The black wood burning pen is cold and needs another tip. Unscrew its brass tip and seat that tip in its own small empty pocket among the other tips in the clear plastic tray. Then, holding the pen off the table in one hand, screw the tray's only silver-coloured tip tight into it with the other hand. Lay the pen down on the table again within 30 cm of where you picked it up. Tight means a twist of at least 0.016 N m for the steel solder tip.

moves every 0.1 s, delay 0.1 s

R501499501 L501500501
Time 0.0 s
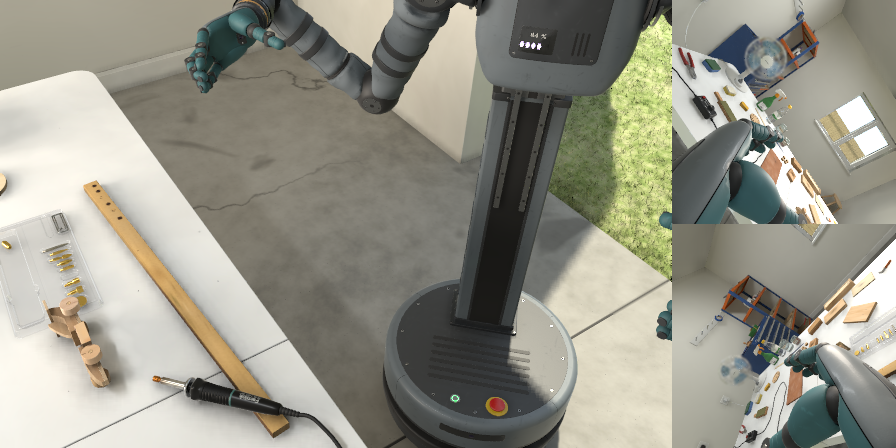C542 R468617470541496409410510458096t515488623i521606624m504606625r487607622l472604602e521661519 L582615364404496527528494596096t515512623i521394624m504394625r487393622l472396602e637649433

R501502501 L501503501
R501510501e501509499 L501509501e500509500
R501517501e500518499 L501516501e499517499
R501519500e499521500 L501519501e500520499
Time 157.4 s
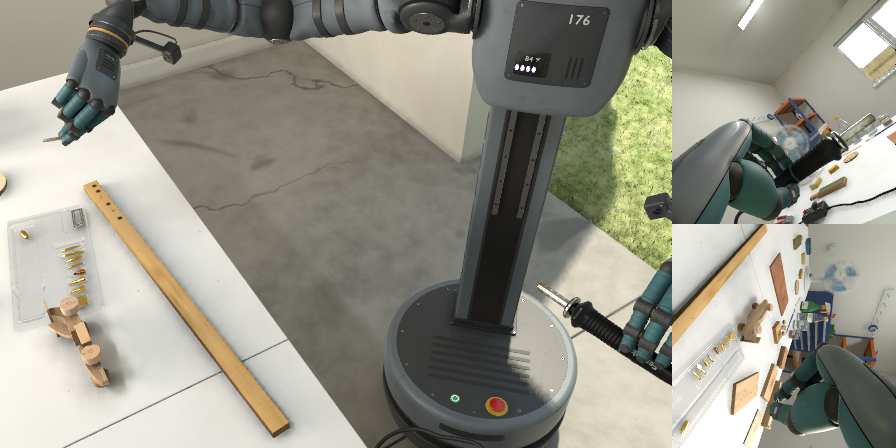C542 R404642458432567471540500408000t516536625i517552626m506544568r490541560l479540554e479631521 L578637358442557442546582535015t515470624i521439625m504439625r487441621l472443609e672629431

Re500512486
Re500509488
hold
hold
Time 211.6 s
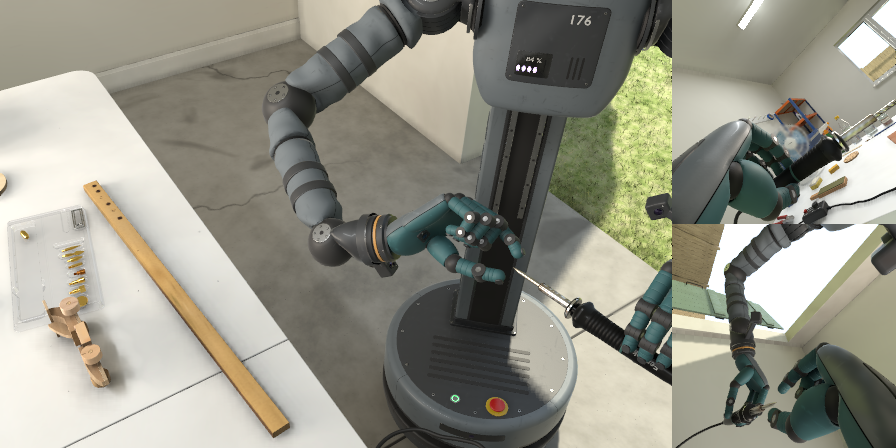C542 R550639389565498424566451557010t515530625i515565626m506544574r490541567l479539560e485640472 L578637357442557442546582535015t515469624i521439625m504439626r488440621l472443609e672629431

R500500501466501541500
R500500501465501541500
R501500502465500541500
R500500501466501541500
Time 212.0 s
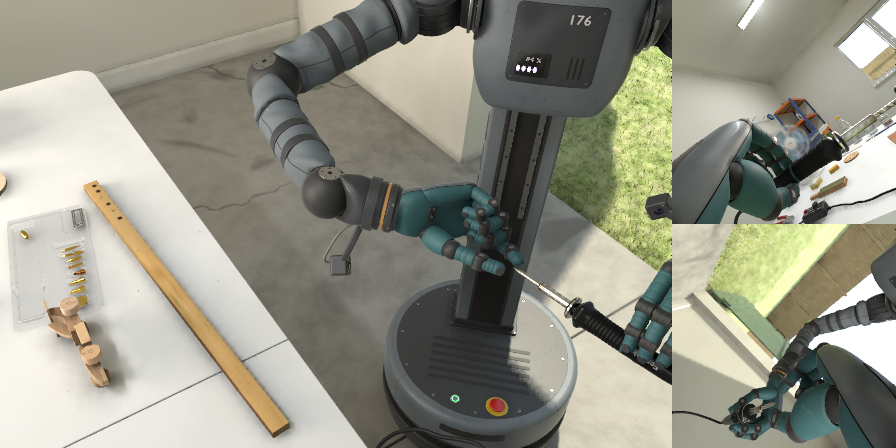C542 R550639389565498424573531561010t515530625i515565626m506544574r490541567l479539560e480628472 L578637357442557442546582535015t515469624i521439625m504439626r488440621l472443609e672629431

R500499501469501537500
R500499501481500522500
hold
hold
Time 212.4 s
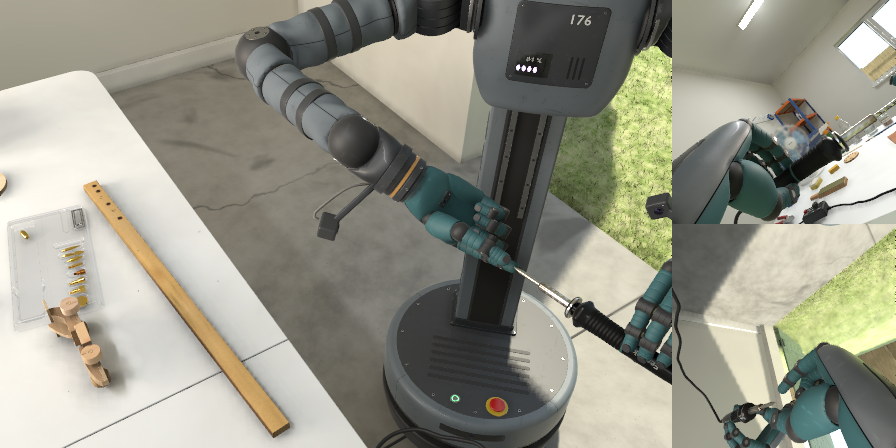C542 R550639389565498424549577540010t515530625i515565626m506544574r490541567l479539560e476619474 L578637357442557442546582535015t515469624i521439625m504439626r488440621l472443609e672629431

hold
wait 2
R501500502
hold
R501500502
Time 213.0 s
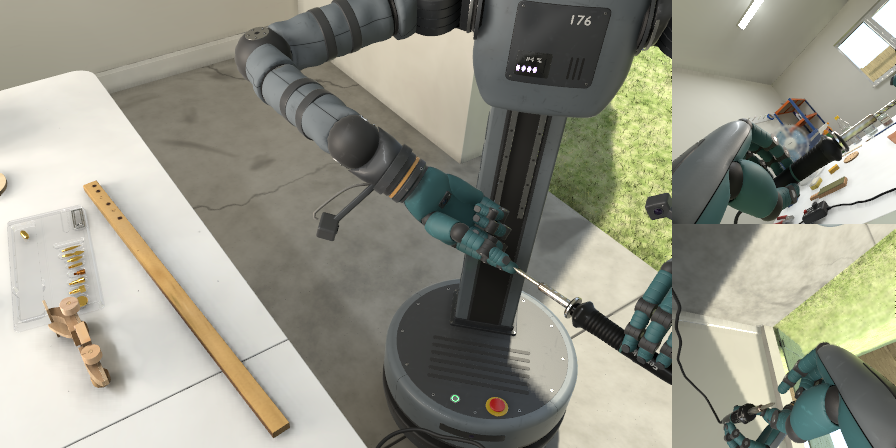C542 R550639389565498424549577541010t515530625i515565626m506544574r490541567l479539560e476619474 L578637357442557442546582535015t515469624i521439625m504439626r488440621l472443609e672629431

hold
hold
R501500500
R504499497
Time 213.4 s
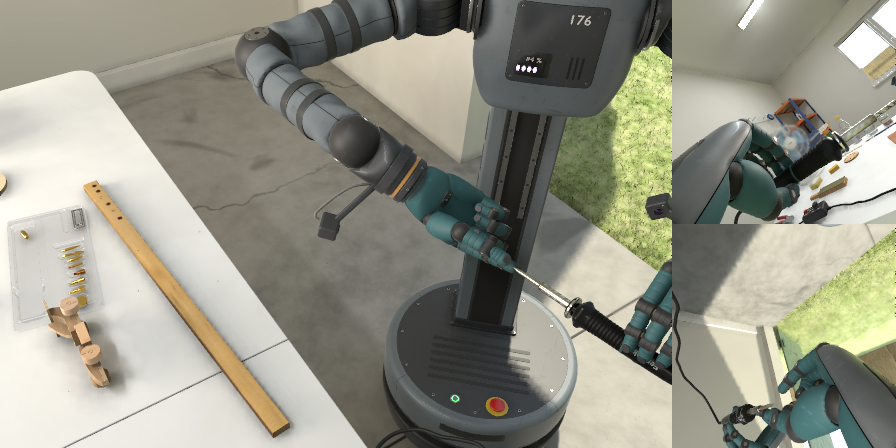C542 R550639389565498424549577541010t515530625i515565626m506544574r490541567l479539560e476619474 L578637357442557442546582535015t515469624i521439625m504439626r488440621l472443609e672629431

R507499494500501500500
R508499493
R507499493
R506499493
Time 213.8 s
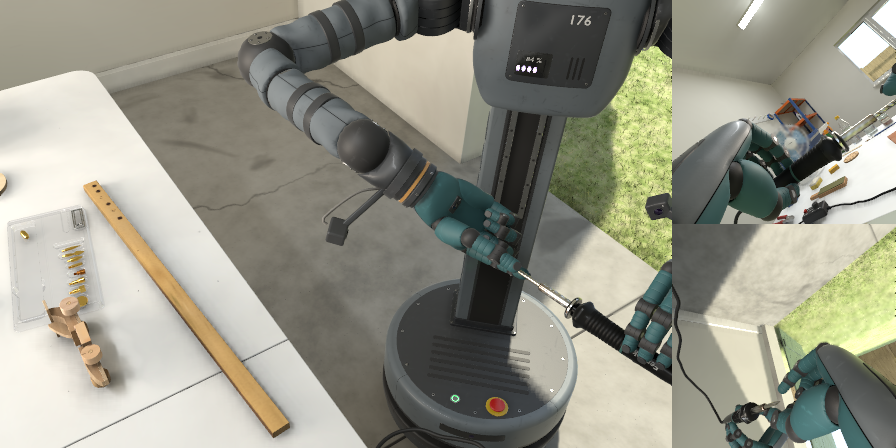C542 R553639386565499424550577541010t515530625i515565626m506544574r490541567l479539560e478620471 L578637357442557442546582535015t515469624i521439625m504439626r488440621l472443609e672629431

R506499495
R504499498
hold
hold
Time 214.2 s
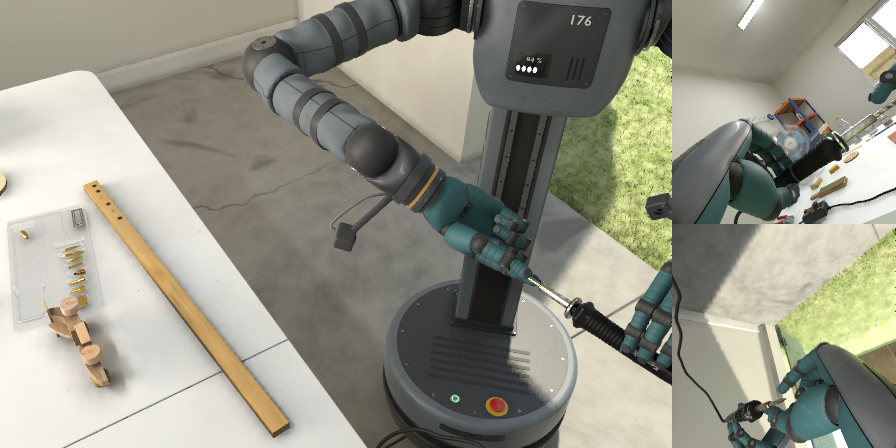C542 R555639384565499424550577541010t515530625i515565626m506544574r490541567l479539560e479620468 L578637357442557442546582535015t515469624i521439625m504439626r488440621l472443609e672629431

Rt500504500i500495500
Rt500507500i501493500
Ri501492499
Rt500506499i501492499
Rt500506500i501494500
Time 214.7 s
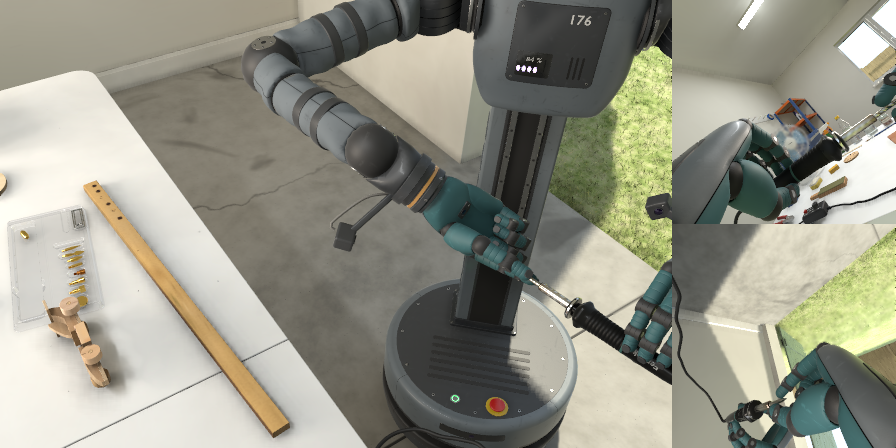C542 R555639384565499424550577541000t515536625i516557626m506544574r490541567l479539560e479620468 L578637357442557442546582535015t515469624i521439625m504439626r488440621l472443609e672629431

Ri500495500
Rt500502499i500498499
Rt501506497i501493497m500500498r500500498l500500498
Rt501508496i501492496m500500497r500500497
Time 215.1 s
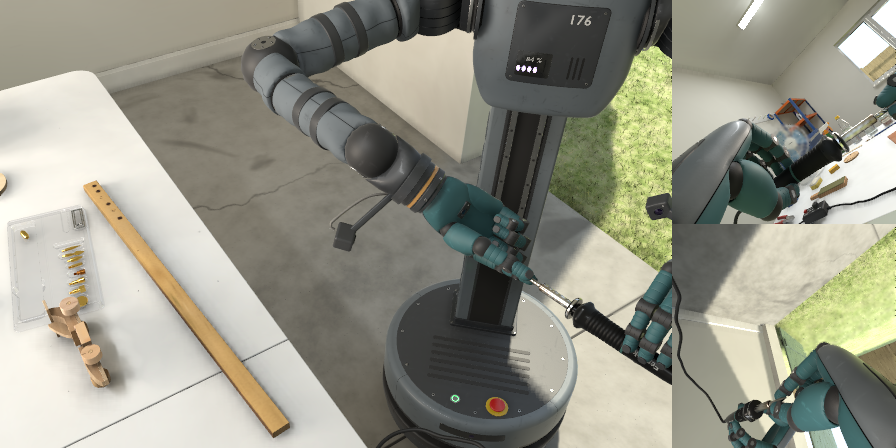C542 R555639384565499424550577541000t515538625i516554626m506544574r490541567l479539560e479620468 L578637357442557442546582535015t515469624i521439625m504439626r488440621l472443609e672629431

Rm500500497l501500497
Rt501509497i501492497m500500497r500500497
Rm500500497r500500497l501500498
Rm500500497r500500497l500500498
Rm500500497r500500497l500500498
hold
R499499501m500500497r500500497l500501498
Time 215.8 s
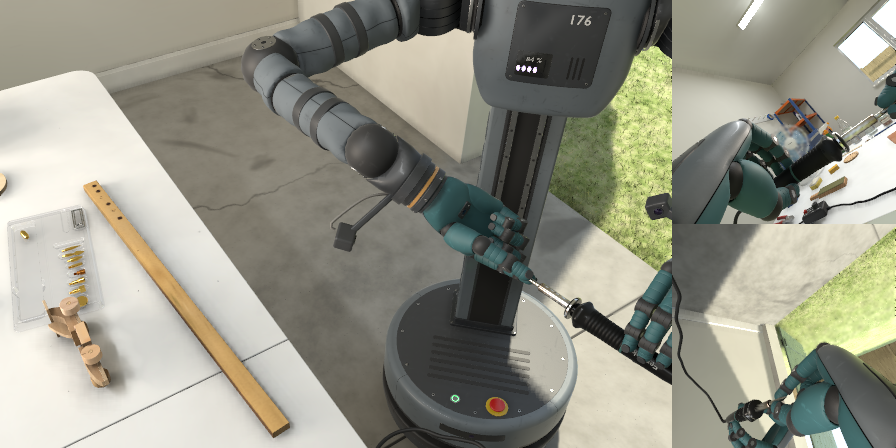C542 R555639384565499424550577541000t515539624i516553625m506544568r490540560l479540555e479620468 L578637357442557442546582535015t515470624i521439625m504439626r488440621l472443609e672629431

hold
Rm500500497r500501497l500501498
hold
Rm500501498l500501498
Lt502481494i499510497m500508496
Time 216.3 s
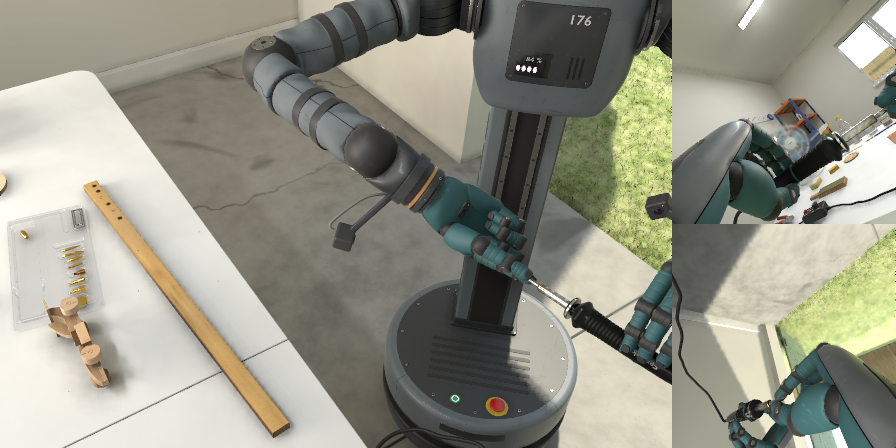C542 R554639384565499424550577541000t515539624i516553625m506544564r490541557l479541552e479620468 L578637357442557442546582535015t515469624i521439625m504439626r488440621l472443609e672629431

R500500502502500498500m500501499r499501499
R500500502505500494500
R500499501509500489500
R500499501514500484500
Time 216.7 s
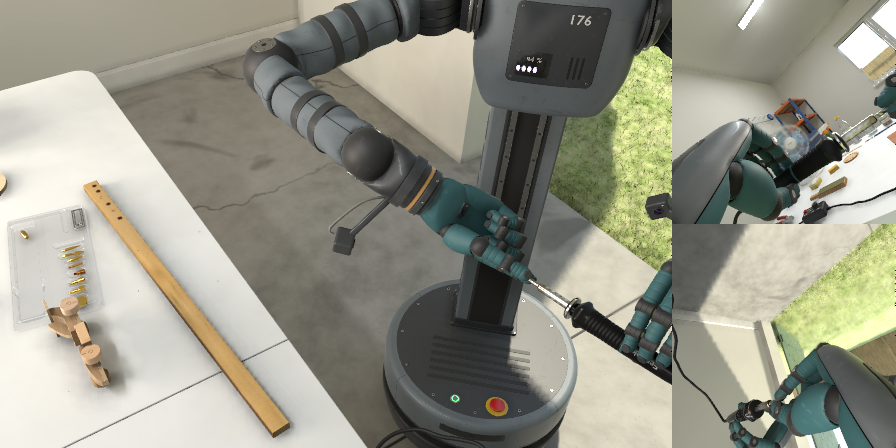C542 R554639384565499424554571545000t515538624i516553625m506546563r490542556l478542551e479621468 L578637358442557442546582535015t515470624i520439625m504440625r488440621l472443609e672629431

R500500502518499479500
R500500502522499474500
R500500501524500471500
R500500502525500470500
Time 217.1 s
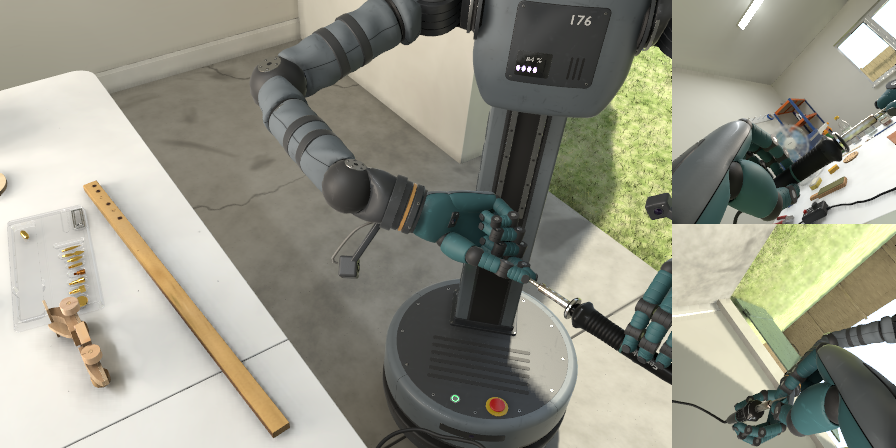C542 R554639384565499424572532561000t515538624i516553625m506546563r490542556l478542551e482627467 L578637357442557442546582535015t515470624i520439625m504440625r488440621l472443609e672629431

R501500502525500470500
R500499501525500470500
R500499502525500470500
R500499502525499470500
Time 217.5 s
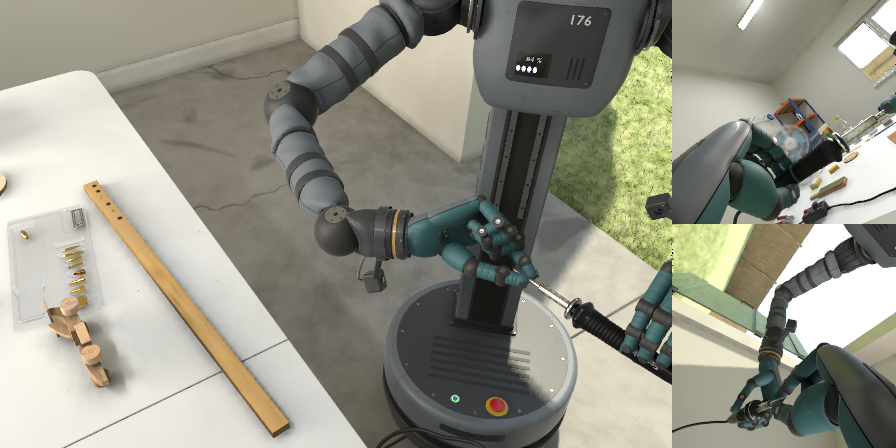C542 R555639384565499424571465561000t514538624i516553625m506546563r490542556l478542551e487639467 L578637357442557442546582535015t515470624i520439625m504440625r488440621l472443609e672629431

R500500502525500470500e509518505
R500500501525500470500
R500500502525500470500
R500499502524500470500
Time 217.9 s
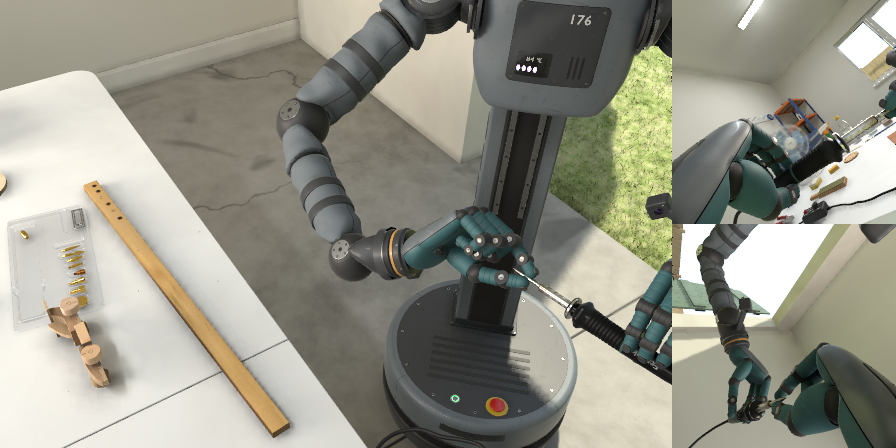C542 R554639384565499424543418537000t514539624i516553625m506546563r490542556l478542551e491647470 L578637357442557442546582535015t515470624i520439625m504440625r488440621l472443609e672629431

R500499502524500471500t503509498r500501500
R500499502525499471500
R500499502525500470500
R501499502525500470500
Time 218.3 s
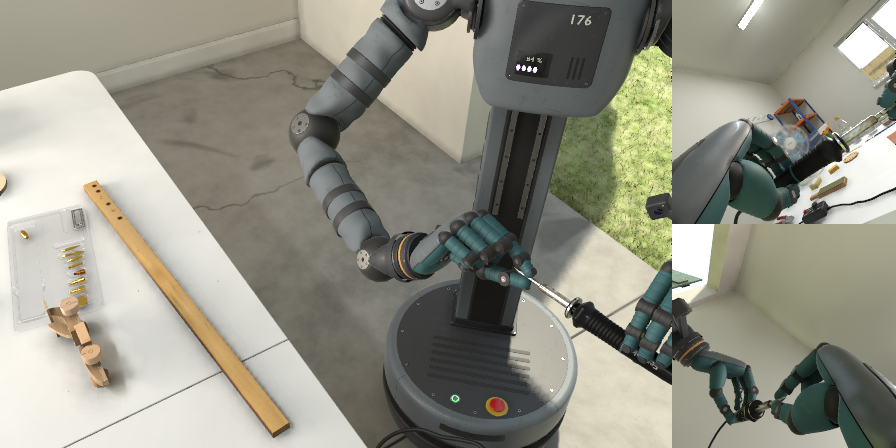C542 R554639384565499424500400502000t514539624i516554625m506546563r490543556l478542551e495656477 L578637358442557442546582535015t515470624i520439625m504440625r488440621l472443609e672629431

R501500502525500470500
R500499502525500471500
R500499502523499473500
R501499502520500477500
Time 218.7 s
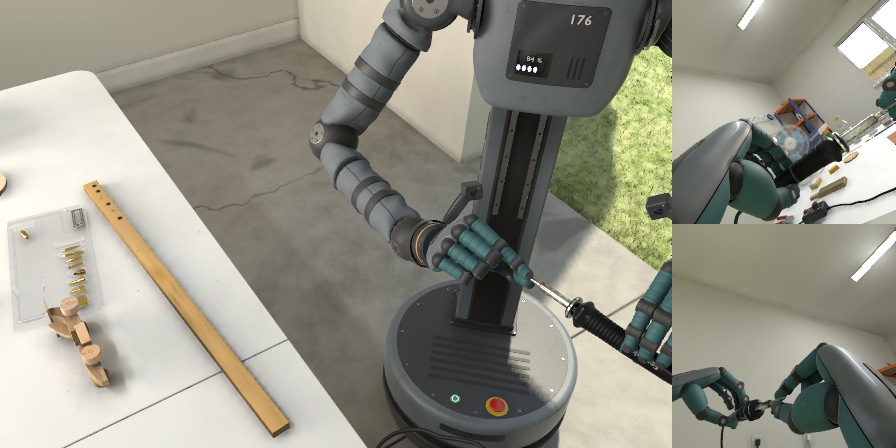C542 R554639384565499424462413469000t515539624i516554625m506546563r490543556l478542551e501663484 L578637358442557442546582535015t515470624i520439625m504440625r488440621l472443609e672629431

R501498502515500482500e531519515
R501498502511500487500
R500498502507500492500 Lt502480493m501507497
hold
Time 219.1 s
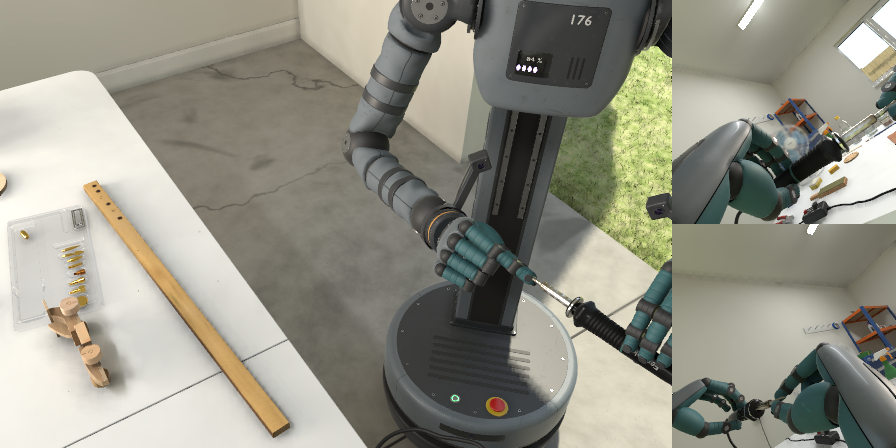C542 R555639384565499424442434452000t515539624i516554625m506546563r490543556l478542551e515671492 L578637357442557442546582535015t515470624i520439625m504440625r488440621l472443609e672629430

hold
R499499501
hold
Rt502504499i501496499
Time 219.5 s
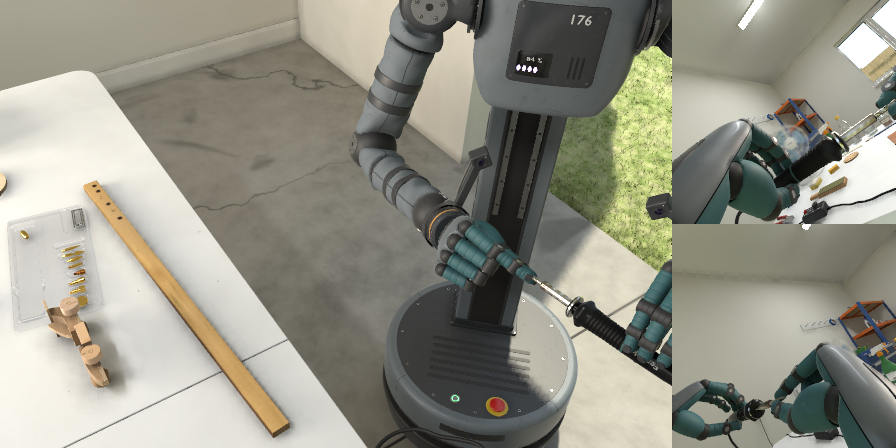C542 R555639384565499424441435451000t515539624i516554625m506546563r490543556l478542551e518672493 L578637357442557442546582535015t515470624i520439625m505440625r488440621l472443609e672629430

Rt500499500i500499500
Ri500501500
Rt500498500i500501500
Rt500498500i499502500
Rt500498500i499503500
Rt501493500i499509500m500498503r500499502l500500502
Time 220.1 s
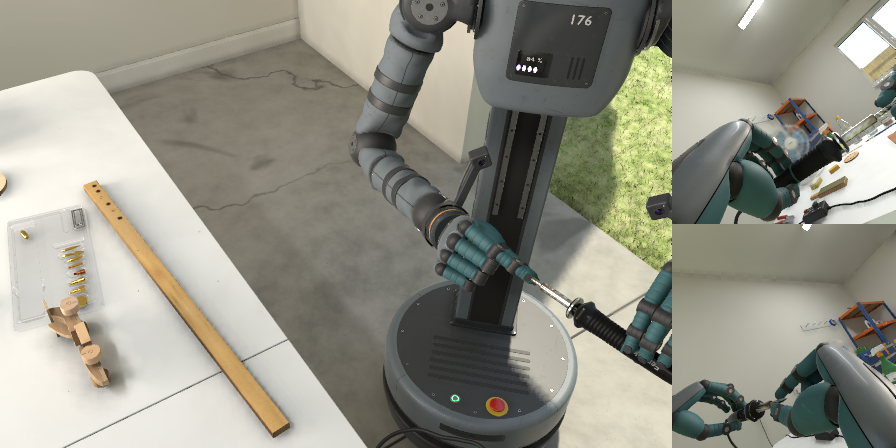C542 R555639384565499424441435451000t514536625i516556626m506546563r490543556l478542551e518672493 L578637357442557442546582535015t515470624i520439625m505440625r488440621l472443609e672629431

Rm500500504r500498506l500499503
Rm500499507r500499505l501498506
Rm500500503l501498505
Rm500500502r500500502l500500503
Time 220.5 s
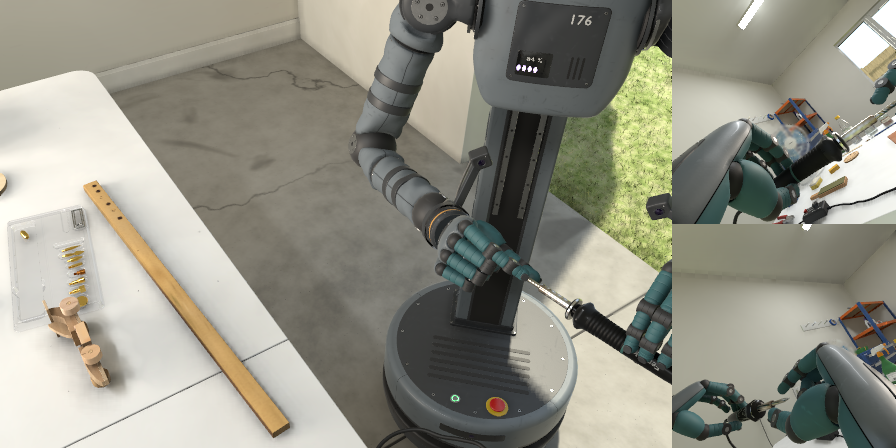C542 R555639384565499424442435451010t515530625i515564626m506544569r490541562l479539556e518672493 L578637357442557442546582535015t515470624i520439625m505440625r488440621l472443609e672629431

Rm500500502r500500502l500500502
R497500504r500500502l500500502
R493500509m500500502r500500502
R491499512m500500502r500500502
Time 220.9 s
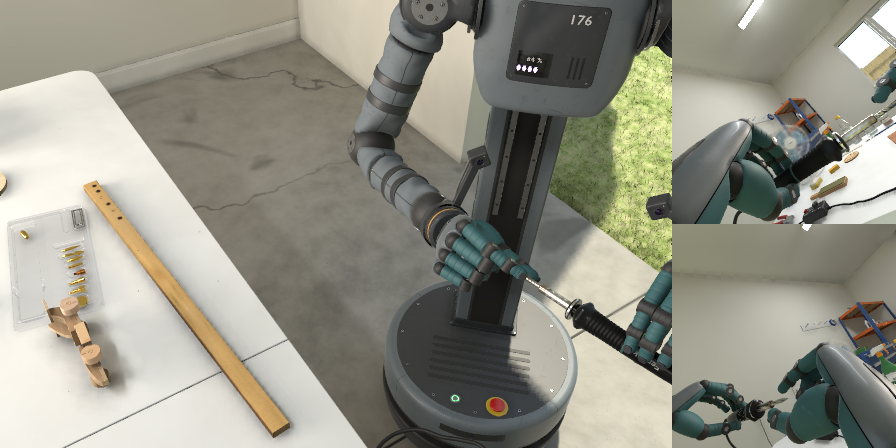C542 R554639385565499424442435451010t515529625i515565626m506544571r490541564l478539558e517672493 L578637357442557442546582535015t515470624i520439625m505440625r488440621l472443609e672629430

R490499513m500500502l501500501
R492500509494500507500m500500502r500499501
R496499504482501521500m500500502r500499501
R498499502472501532500
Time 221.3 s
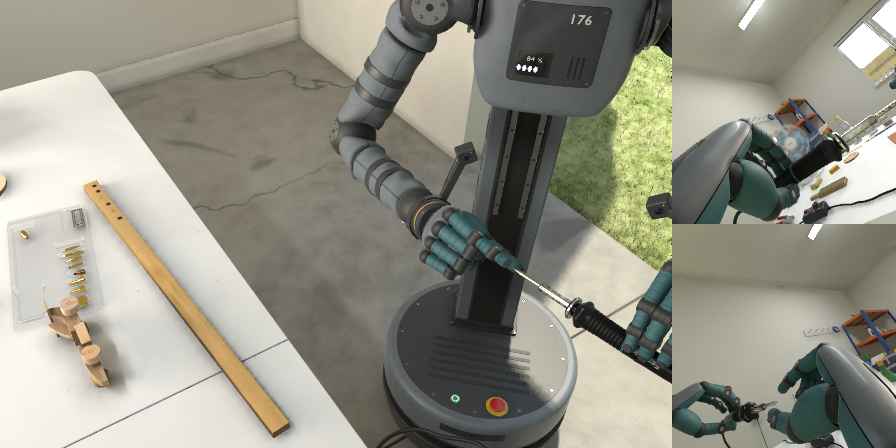C542 R550639389564499423452422461010t515529625i515565626m506544573r490540566l479539560e503666493 L578637358442557442546582535015t515470624i520439625m505440625r488440621l472443609e672629430

R500500502468500538500
R501499502466500540500e479475472
R501499502465500541500
R501500502466500542500
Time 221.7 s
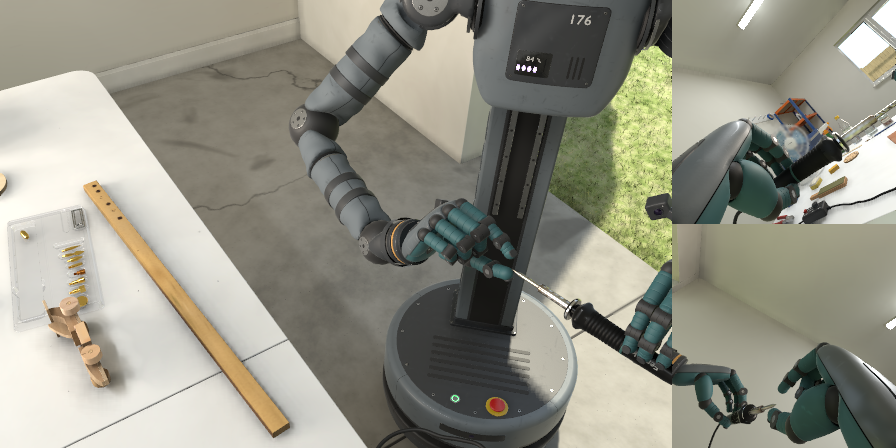C542 R550639389564498423500400502010t515529625i515565626m506544574r490540566l479539560e493657484 L578637357442557442546582535015t515470624i520439625m505440625r488440621l472443609e672629430

R500500501466500542500
R500499501465500541500
R501499501465500541500
R501500501466500541500
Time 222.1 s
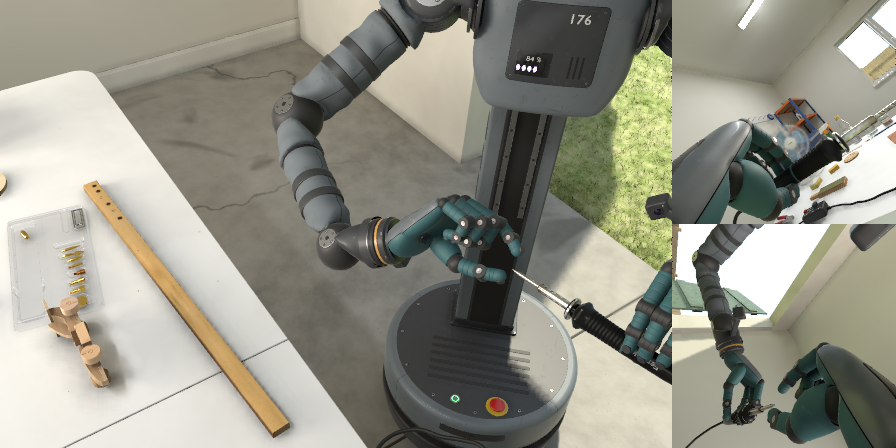C542 R550639389564499423562442553010t515529625i515565626m506544574r490540566l479539560e486643474 L578637357442557442546582535015t515470624i520439625m505440625r488440621l472443609e672629431

R501500502466500541500
R500499502465501541500
R500500501465501541500 Lm500506497
R500500501466500541500
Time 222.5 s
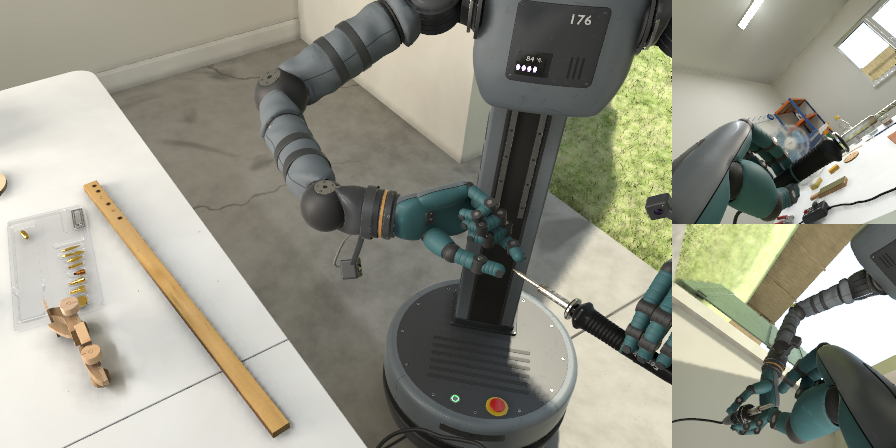C542 R550639389564498423576511564010t515529625i515565626m506544574r490540566l479539560e482635472 L578637357442557442546582535015t515470624i520439625m505440625r488440621l472443609e672629431

R500500501466500541500
R500499501469501537500
R500499501482501522500
R500499501494500507500
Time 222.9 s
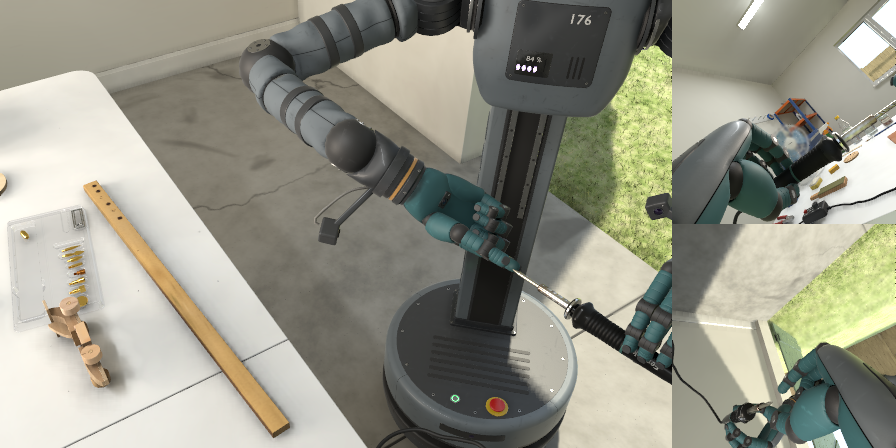C542 R550639389564498424550576541010t515529625i515565626m506544574r490540566l479539560e477623474 L578637357442557442546582535015t515470624i520439625m504439625r488440621l472443609e672629431

hold
hold
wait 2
R501500501
R501501501
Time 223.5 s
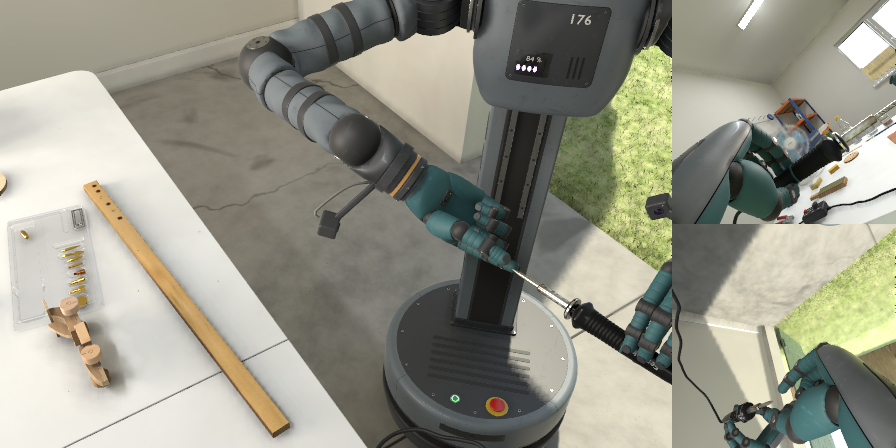C542 R550639389565498424550577541010t515529625i515565626m506544574r490540566l479539560e477623474 L578637357442557442546582535015t515470624i520439625m504439625r488440621l472443609e672629431

hold
hold
R501499500
R505500495
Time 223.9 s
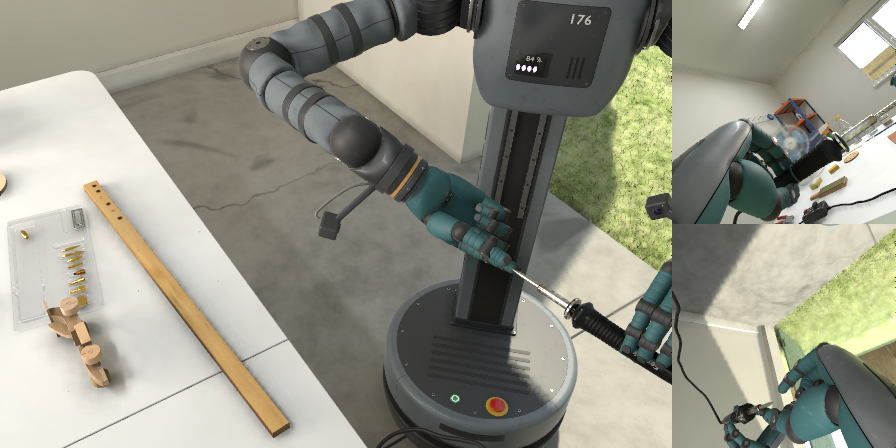C542 R550639389565498424550577541010t515529625i515565626m506544574r490540566l479539560e477623474 L578637357442557442546582535015t515470624i520439625m504439625r488440621l472443609e672629431

R508501490499499500500
R509500489
R508500491
R505500496
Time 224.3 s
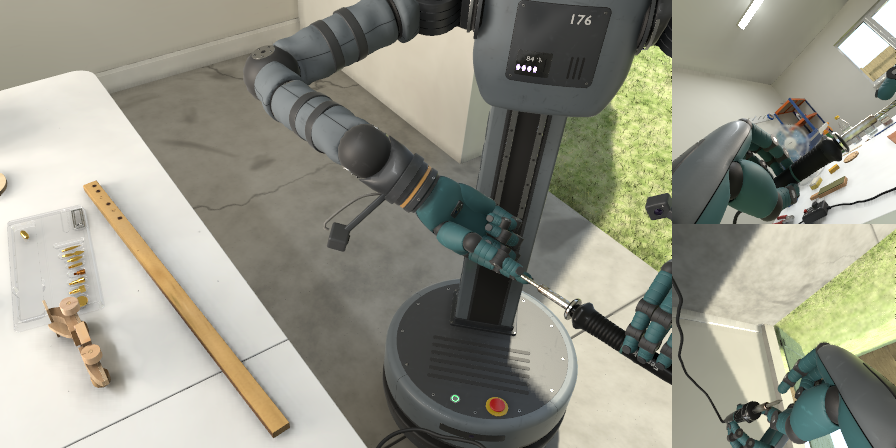C542 R554640384565498424549577541010t515529625i515565626m506544574r490540566l479539560e480624469 L578637357442557442546582535015t515470624i520439625m504439625r488440621l472443609e672629431

R502499500
hold
Rt500504500i500496500
Rt500506500i501494500
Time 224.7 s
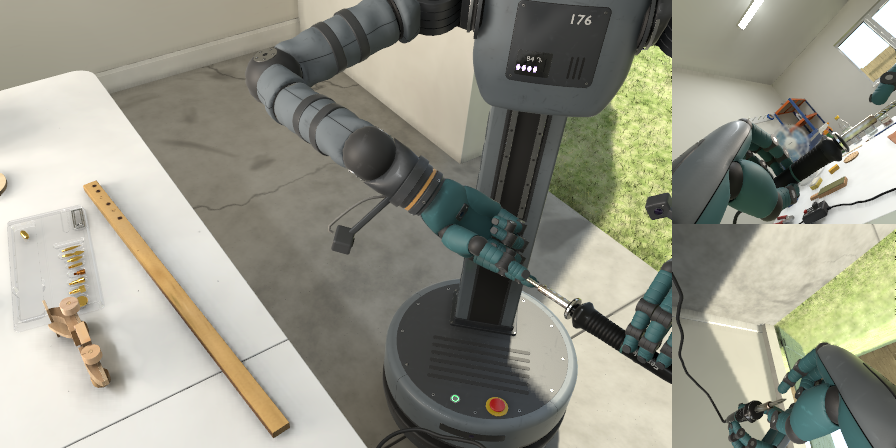C542 R554639384565498424549577540009t515530625i515564626m506544574r490540566l479539560e480624468 L578637357442557442546582535015t515470624i520439625m504439625r488440621l472443609e672629431

Ri501494500
Rt500506500i501493500
Rt500505500i501494500
Rt500505500i501493500
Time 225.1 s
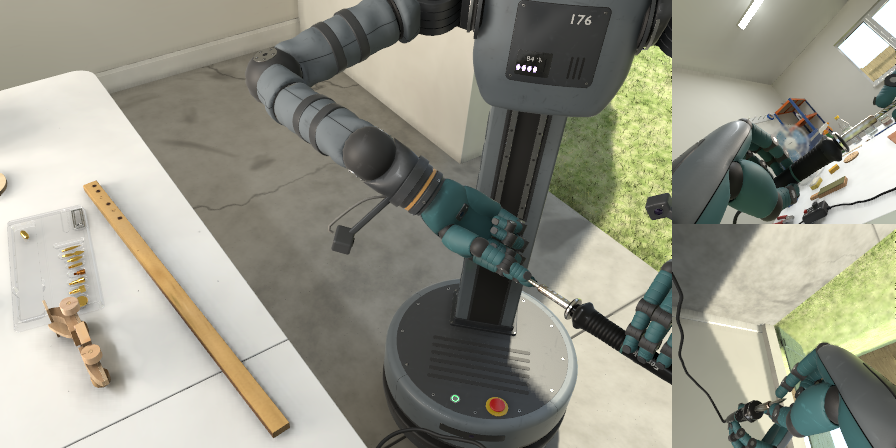C542 R554639384565498424549577540000t515536625i516557626m506544574r490540566l479539560e480624468 L578637357442557442546582535015t515470624i520439625m504439625r488440621l472443609e672629431

Rt500506499i500495499
Rt500504498i500495498
Rt501508497i501491497m500500497r500500498l500500498
Rt501509496i502490496r500500497
Rt501510497m500500497l501500497
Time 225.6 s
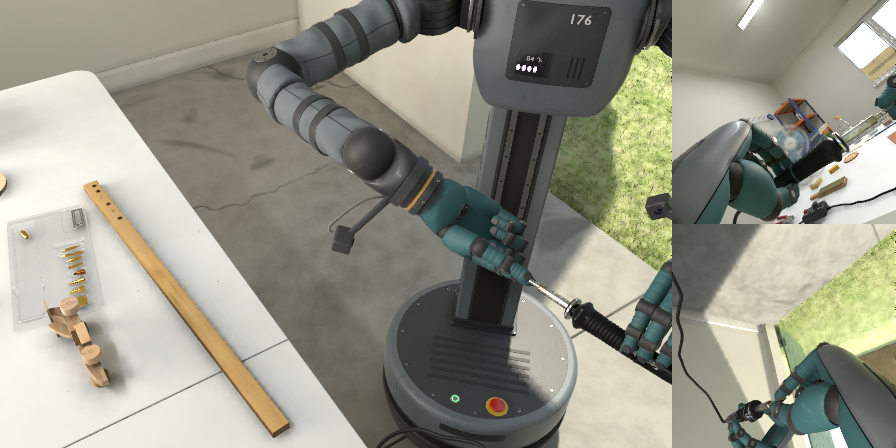C542 R554639384565498424549577540000t515538624i517553626m506544572r490540564l479539558e480624468 L578637357442557442546582535015t515470624i520439625m504439625r488440621l472443609e672629431

Rm500500497r500500497
Rm500500497r500500497l501500498
Rm500500497l500500498
R500499501t501509497i501491497m500500497r500500497l500500498
hold
Rm500500497r500501497l500501498
hold
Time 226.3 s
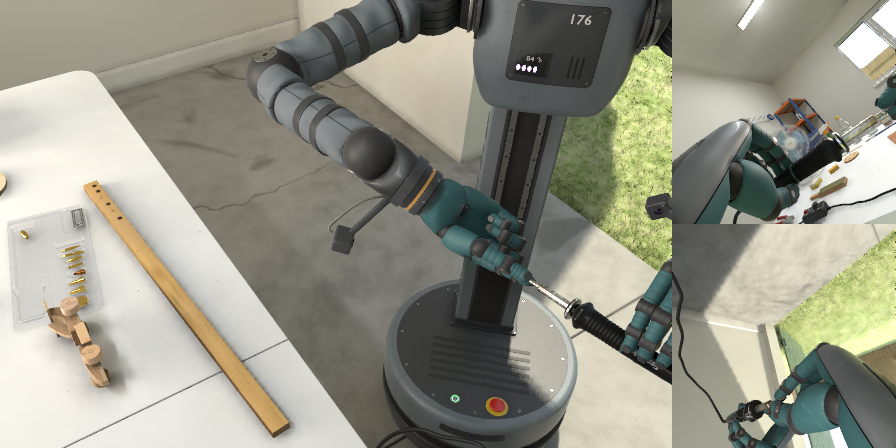C542 R554639384565498424549577540000t515539624i516554626m506544566r490540558l479540553e480624468 L578637357442557442546582535015t515470624i520439625m504439625r488440621l472443609e672629431

Rm500500497r500501498l500501498
R500500501502500497500
R500499501505500493500
R500499501510500489500m500501499r500501499l500501499
R500499502514499484500
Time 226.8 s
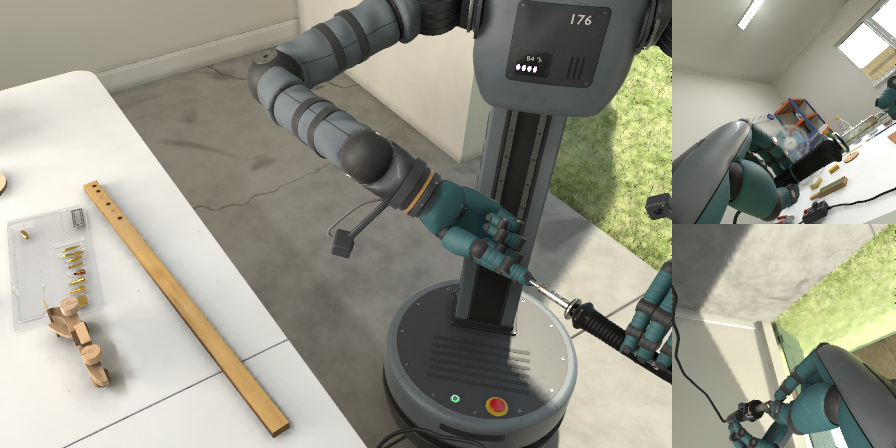C542 R554639384565497424555571545000t515539624i516553626m506544563r490541557l478541552e481626468 L578637357442557442546582535015t515470624i520439626m504439625r488440621l472443609e672629431

R500500502518499479500
R500500501522499474500r499501499
R500500501524499471500
R500500501525499470500 Lt503480494i500511496m500506498r499501500
